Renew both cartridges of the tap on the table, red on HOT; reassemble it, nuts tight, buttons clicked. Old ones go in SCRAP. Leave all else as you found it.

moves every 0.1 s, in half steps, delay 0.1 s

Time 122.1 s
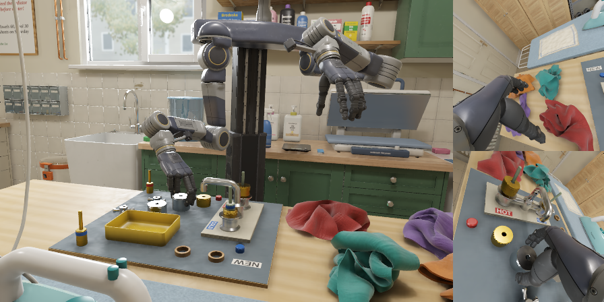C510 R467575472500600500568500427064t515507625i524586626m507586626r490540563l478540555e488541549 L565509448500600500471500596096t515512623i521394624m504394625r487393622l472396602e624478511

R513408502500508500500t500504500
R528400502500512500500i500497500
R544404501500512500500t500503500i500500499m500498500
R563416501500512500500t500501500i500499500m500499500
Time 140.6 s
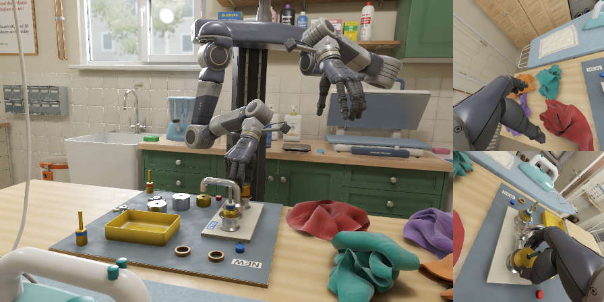C510 R512564470500600499453499412037t515520624i523572625m506573624r490540559l479540554e474540546 L566509448500600500471500596096t515512623i521394624m504394625r487393622l472396602e624478511

R498500501502406499500
R497502503500400500500i499495499m500494499r500501499l500501498
R497502503500402500500
R497502503500404500500e401400460
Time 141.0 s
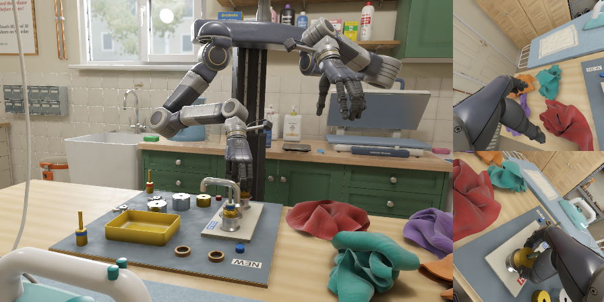C510 R512564470500600500520500402037t516520624i524573625m506573625r490541557l478541552e442526536 L566508448500600500471500596096t515512623i521394624m504394625r487393622l472396602e624478511

R499502503502406499500t499517496r499501499e420392446
R499502503502416499500
R499502503499426498500
R499502503499430498500
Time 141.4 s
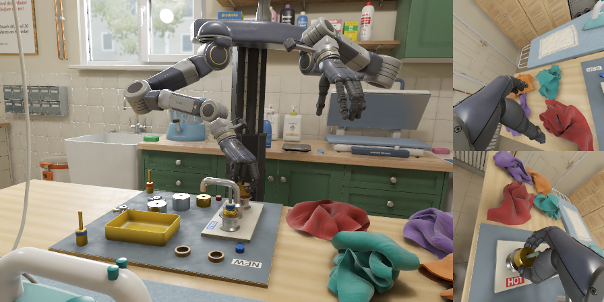C510 R512564471500600500576501435037t515521624i523573625m506573625r490542556l478541551e424503524 L565509448500600500471500596096t515512623i521394624m504394625r487393622l472396602e624478511

R498502501500436500500e499390412
R499500498500442500500
R499500498500442500500e512492473
R499502498500432500500e518544492
